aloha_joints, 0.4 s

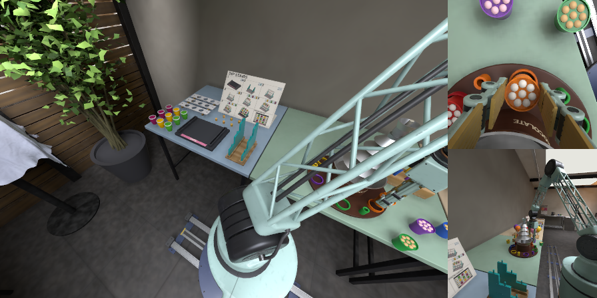R joints 135 30 122 -1 27 -104, -414 -439 853, -1 0 -100, 51 86 -1, 50. Torso joints 14. Base. Camera 21 141 1443, 35 -59 -73, -86 -51 0
[2.358, 0.515, 2.137, -0.017, 0.478, -1.807, 0.28, 0.014, 0.000, 0.000, 0.000]

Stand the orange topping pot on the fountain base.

[2.359, 0.524, 2.132, -0.007, 0.486, -1.804, 0.27, 0.014, 0.000, 0.000, 0.000]
